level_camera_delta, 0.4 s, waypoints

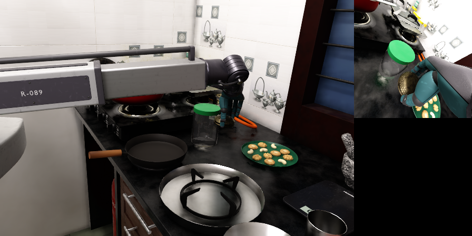R 183 345 929, -2 100 5, 26 -5 97, 63, tips 16 6 124, 22 84 123, 4 85 123, -12 77 119, -27 76 107. Base. Camera 1319, 2 35 94, 100 -5 0

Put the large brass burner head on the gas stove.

R421389599504513508485t500534492i499471496m500487498r501497500l500500500 B500500500
